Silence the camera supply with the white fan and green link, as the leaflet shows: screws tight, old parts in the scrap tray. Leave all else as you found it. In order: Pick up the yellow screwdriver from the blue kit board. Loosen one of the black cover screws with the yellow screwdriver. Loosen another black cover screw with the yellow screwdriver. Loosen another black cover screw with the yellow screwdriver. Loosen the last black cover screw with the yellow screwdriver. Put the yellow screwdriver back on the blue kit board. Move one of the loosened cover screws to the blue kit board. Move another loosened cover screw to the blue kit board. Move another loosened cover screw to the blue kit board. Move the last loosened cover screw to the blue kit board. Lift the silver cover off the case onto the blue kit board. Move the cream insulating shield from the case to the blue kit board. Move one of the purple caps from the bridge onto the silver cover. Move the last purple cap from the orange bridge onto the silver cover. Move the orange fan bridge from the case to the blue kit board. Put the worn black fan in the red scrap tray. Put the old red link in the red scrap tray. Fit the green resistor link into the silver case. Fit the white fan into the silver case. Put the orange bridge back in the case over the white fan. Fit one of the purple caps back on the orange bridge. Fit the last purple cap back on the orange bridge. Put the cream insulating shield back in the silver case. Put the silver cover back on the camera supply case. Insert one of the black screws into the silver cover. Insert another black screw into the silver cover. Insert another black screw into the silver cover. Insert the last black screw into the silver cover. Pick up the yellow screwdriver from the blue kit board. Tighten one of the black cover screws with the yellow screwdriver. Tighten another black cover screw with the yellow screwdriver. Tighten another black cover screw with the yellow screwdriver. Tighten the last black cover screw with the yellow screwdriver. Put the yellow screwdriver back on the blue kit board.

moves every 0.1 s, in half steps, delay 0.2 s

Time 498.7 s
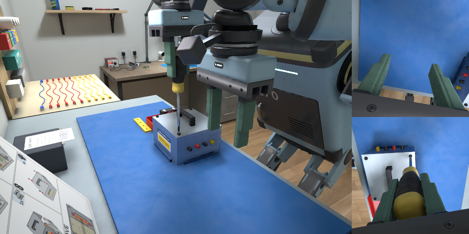C524 R501530378501600497429499430028e503498453 L520546333500600500451500587055e594503314

R500500502500384500500
R500500502500384500500
R500500500500382500500
R500500500500384500500e503504492
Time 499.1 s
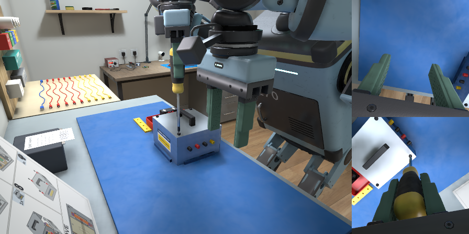C524 R501530378502600499511499401028e502501451 L520546333500600500451500587055e594503314

R500500500500418500500
R500500502500466500500
hold
R500498500
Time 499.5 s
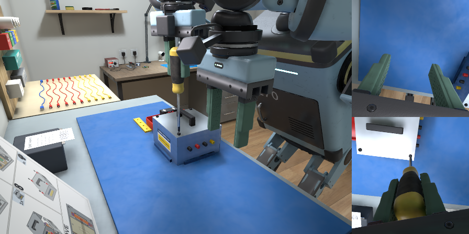C524 R501530378502600502578500437028e502503450 L520546333500600500451500587055e594503314

R500498498500500500500
hold
R500500500
R500508502
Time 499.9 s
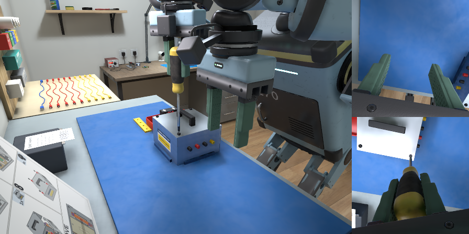C524 R501530379502600502580500440028e502503449 L520546333500600500451500587055e594503314

R502516502e495500507
R500516500500536500500e497494508
R500508498500584500500
R500510498502610500500
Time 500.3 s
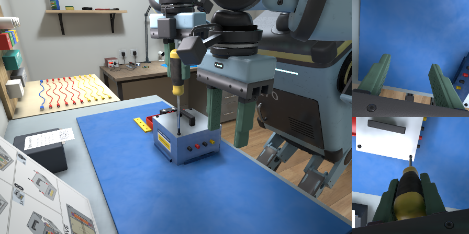C524 R501532379502600502580500440029e502503450 L520546333500600500451500587055e594503314

R498510498502616498500
R498510498500618498500
R500510500500620500500
R500510498500618500500e502482512
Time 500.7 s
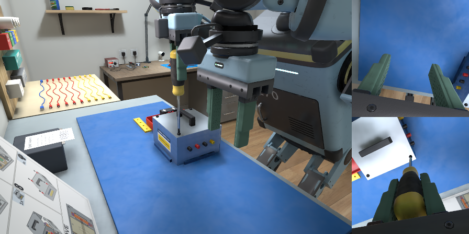C524 R501532378502600500519499402028e502501452 L520546333500600500451500587055e594503314

R498510498502618500500
R498510498502620500500
R498510500500618500500
R498510500500618500500
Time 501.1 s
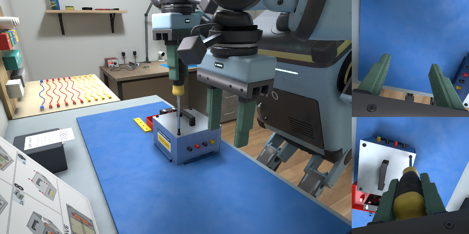C524 R501532378501600497435499424028e503497454 L520546333500600500451500587055e594503314

R498510500500618500500e511478506
R498510498502618500500
R498510500502620500500
R500510500500620500500
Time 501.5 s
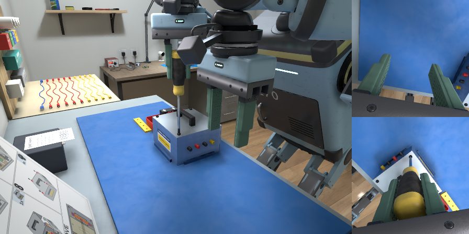C524 R501532378499600496400499503028e504493455 L520546333500600500451500587055e594503314

R500510500500618500500
R500510500502618498500
R500510500502618498500e522480491
R500510500502618500500e524480492
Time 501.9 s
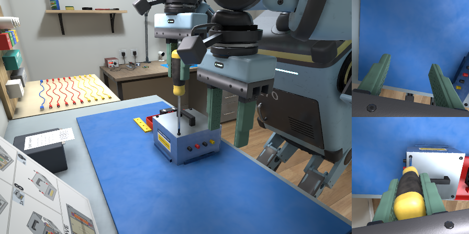C524 R501532379497600497440500580028e508488455 L520546333500600500451500587055e594503314

R502510500502618500500e522484491
R500510500502618500500e522486491
R500510500500618498500e522486491
R500502500502584500500e515492492
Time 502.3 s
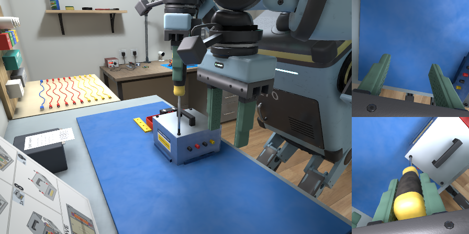C524 R501532379496600500525501597028e512484454 L520546333500600500451500587055e594503314

R502494500502534500500
R500490500500472500500e482516501
R498492500500418500500e469528505
R498498500500392498500e473524506
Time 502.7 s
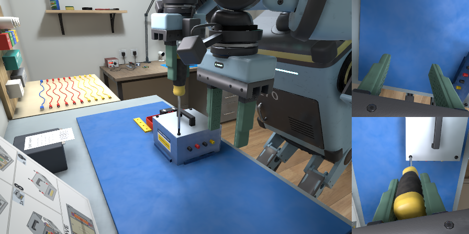C524 R501531379497600502575500567028e516482453 L520546333500600500451500587055e594503314

R500500498500384498500
R500500498500382500500
R500500500498384500500
R500500500498384500500
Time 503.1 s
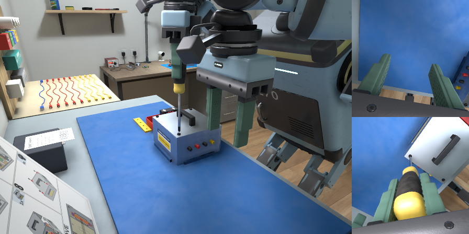C524 R501531378497600501510500599028e510487454 L520546333500600500451500587055e594503314

R500498500500384500500
R500500498500382500500e490514498
R500500498500382500500
R502498500500388500500e494510499
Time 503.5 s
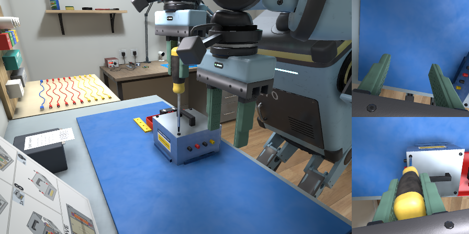C524 R501530378497600497429500570028e506491455 L520546333500600500451500587055e594503314

R502500500500394500500
R500500500500394500500
R500500500500390500500
R500500500500386498500
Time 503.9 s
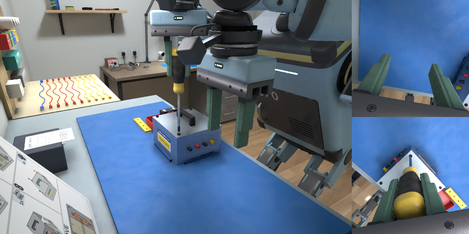C524 R501530378499600496400499492028e504494455 L520546333500600500451500587055e594503314

R502500500500382500500e497512491
R502500500500382500500
R502500500500382500500
R500500502500384500500
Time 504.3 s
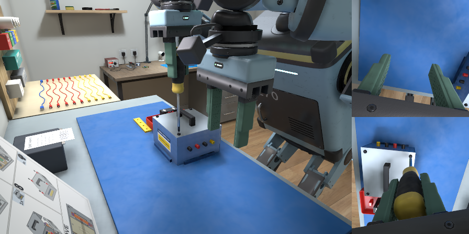C524 R501531378502600497441499419028e502498453 L520546333500600500451500587055e594503314

R500500502500384500500
R500500502500382500500
R500500500500382500500
R500500500500406500500
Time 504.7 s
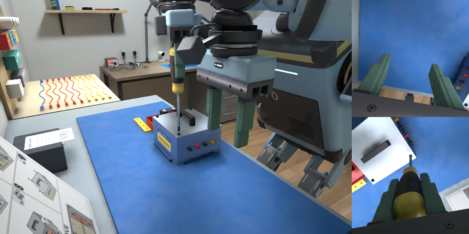C524 R501530379503600500526499403028e502502451 L520546333500600500451500587055e594503314

R500500500500452500500
hold
hold
R500510500500500500500e499494506
